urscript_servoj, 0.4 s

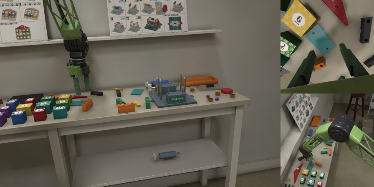R joints -19 52 93 1 33 -70, 896 293 61, 3 2 -100, 100 -3 3, 63. Torso joints 681. Base. Camera 50 -381 382, 87 38 -32, 38 -92 -5
servoj([-0.3341, 0.9061, 1.6158, 0.0226, 0.5822, -1.2285])
rq_move(101)
set_torso([0.681])
set_base([0.000, 0.000, 0.0000])

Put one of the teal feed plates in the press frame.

servoj([-0.3565, 0.9085, 1.6226, 0.0074, 0.6064, -1.5823])
set_base([0.000, 0.000, 0.0002])
